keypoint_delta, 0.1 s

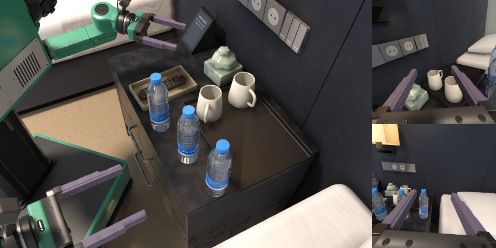R -94 461 220, 85 10 51, 51 3 -86, 80. L -23 550 756, 96 10 -27, -28 9 -95, 80. Camera 789, 0 79 62, 100 0 0

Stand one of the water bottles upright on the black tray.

R500500500499500500499500500 L505499484492533499499519495
